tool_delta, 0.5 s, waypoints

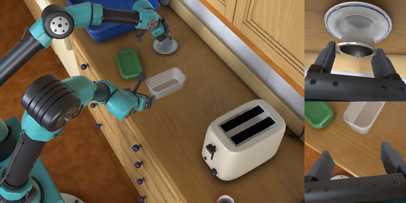R -72 1124 901, 28 64 71, 93 1 -37, 94. L 41 1178 1293, 53 85 6, -12 0 99, 73. Camera 1237, -2 79 61, 100 2 0

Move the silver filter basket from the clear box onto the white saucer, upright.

R500500500 L509499513500500500490
